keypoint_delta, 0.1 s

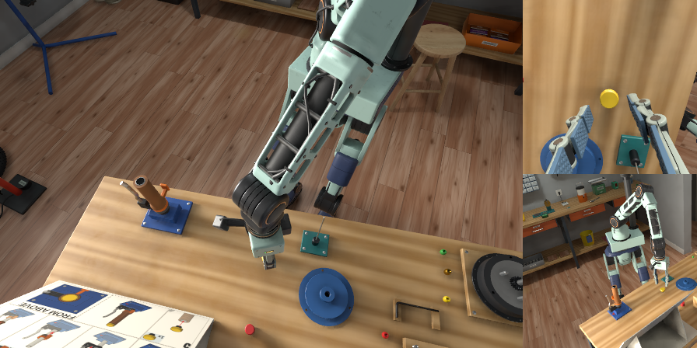R -20 691 197, 0 100 0, -19 0 98, 53. Base. Camera 1574, -4 86 51, 100 5 0

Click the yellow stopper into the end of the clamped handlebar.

R502523498499500501499500501 B500500500
